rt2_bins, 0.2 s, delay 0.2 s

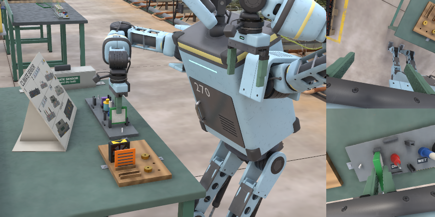R 355 -274 87, 0 0 -100, -17 -99 0, 11. L 282 367 402, 0 0 -100, 0 -100 0, 110. Base. Camera 1077 1249 754, -49 -79 -36, -86 51 4

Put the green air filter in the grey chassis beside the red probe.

0 128 128 124 128 128 128 236 128 128 128 128 128 128 0 128 128 128
